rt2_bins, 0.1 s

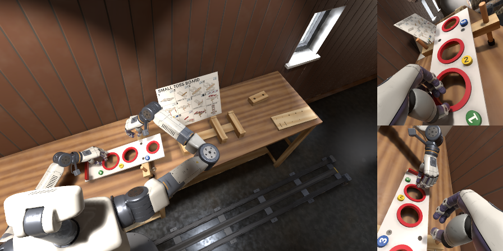R 479 -313 272, -1 -5 -100, 45 89 -5, 15, tips 15 32 125, 23 61 125, 6 62 126, -10 40 66, -21 39 59. L 499 -102 85, -6 -29 -95, -26 93 -27, 18, tips 15 -30 124, 21 -63 125, 4 -64 125, -12 -64 122, -28 -66 109. Base. Camera -194 -238 1362, 48 -27 -84, -41 -91 6

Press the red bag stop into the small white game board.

0 126 124 134 130 128 125 216 128 128 128 128 128 128 128 128 128 128 128 128 128 128 128 125 121 129 128 129 131 216 128 128 128 128 128 128 128 127 128 128 128 128 128 128 128 128 128 128
